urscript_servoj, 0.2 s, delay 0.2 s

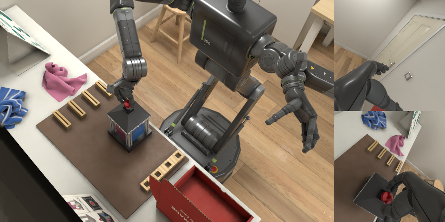R joints 122 15 -124 90 114 -83 152, 469 -82 1046, 0 34 -94, 0 -94 -34, 43, tips 16 17 125, 22 75 126, 5 75 126, -9 40 66, -21 39 60. L joints 22 99 23 136 46 -101 155, 366 461 1373, 98 11 -19, 12 -99 4, 96, tips 15 12 123, 21 -106 124, 4 -106 125, -13 -107 122, -28 -104 102. Torso joints 332. Base. Camera 969 537 2205, -42 -35 -84, -70 71 5
servoj([2.1258, 0.2594, -2.1625, 1.5715, 1.9874, -1.4486, 2.6493]) # right
rq_move(140) # right
set_thumb([0.016, 0.017, 0.125]) # right
set_index([0.022, 0.075, 0.126]) # right
set_middle([0.005, 0.075, 0.126]) # right
set_ring([-0.009, 0.040, 0.066]) # right
set_little([-0.021, 0.039, 0.060]) # right
servoj([0.3812, 1.7351, 0.3966, 2.3660, 0.8079, -1.7640, 2.7023]) # left
rq_move(0) # left
set_thumb([0.015, 0.012, 0.123]) # left
set_index([0.021, -0.106, 0.124]) # left
set_middle([0.004, -0.106, 0.125]) # left
set_ring([-0.013, -0.107, 0.122]) # left
set_little([-0.028, -0.104, 0.102]) # left
set_torso([0.332])
set_base([0.000, 0.000, 0.0000])

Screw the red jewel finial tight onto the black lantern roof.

servoj([2.0982, 0.3660, -2.0899, 1.6805, 1.7356, -1.3125, 1.8752]) # right
rq_move(131) # right
set_thumb([0.015, 0.015, 0.125]) # right
set_index([0.023, 0.077, 0.126]) # right
set_middle([0.005, 0.077, 0.126]) # right
set_ring([-0.010, 0.040, 0.067]) # right
servoj([0.3812, 1.7323, 0.3948, 2.3673, 0.8051, -1.7649, 2.7018]) # left
set_base([0.000, 0.000, 0.0001])
